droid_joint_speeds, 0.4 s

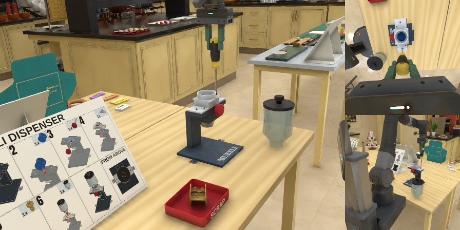R joints 4 30 72 0 78 -80, 569 -101 1120, 0 0 -100, 97 -25 0, 31. Torso joints 489. Base. Camera 281 1008 1325, 35 -86 -36, -93 -36 -6

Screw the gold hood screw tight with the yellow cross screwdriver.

[0.00, -0.01, 0.03, 0.00, -0.03, -2.10, 1.00, 0.000, 0.000, 0.000, 0.000]
